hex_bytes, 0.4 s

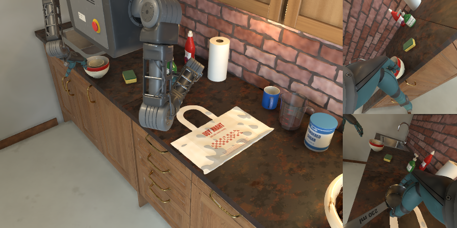R 5 893 1313, -23 97 -3, -15 -1 99, 70, tips 15 5 126, 21 90 126, 4 90 125, -12 87 122. L -514 899 1542, -26 93 25, -70 0 -71, 96, tips 15 9 124, 21 -103 125, 4 -103 126, -13 -103 122. Base. Camera 1049, -1 61 79, 100 1 0

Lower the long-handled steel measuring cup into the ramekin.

8008008008008008006C2800800800800800800800800800800800800800800800800800800000800800800800800800800800800800800800810DB9809
